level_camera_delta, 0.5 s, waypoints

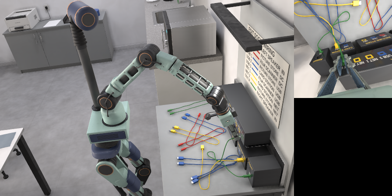R 319 975 1031, 37 93 2, -2 -1 100, 11. Base. Camera 1160, -8 55 83, 99 13 0

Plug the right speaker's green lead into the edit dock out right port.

R508500500500500498489
